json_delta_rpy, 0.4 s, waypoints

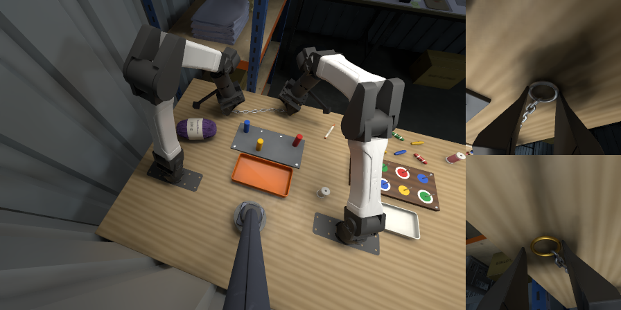R 491 -47 814, 6 33 -94, -99 14 -1, 48. L 395 222 813, 18 -28 -94, 84 54 0, 38. Camera -100 21 1426, 43 15 -89, 33 -95 0

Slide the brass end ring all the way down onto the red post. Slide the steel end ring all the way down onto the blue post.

{"right": {"position": {"x": -2.4, "y": -0.1, "z": -0.3}, "rotation": {"roll": -0.2, "pitch": 0.6, "yaw": 0.0}, "grip": 0.46}, "left": {"position": {"x": -0.2, "y": 0.0, "z": 0.0}, "rotation": {"roll": 0.1, "pitch": 0.0, "yaw": -0.1}, "grip": 0.45}}
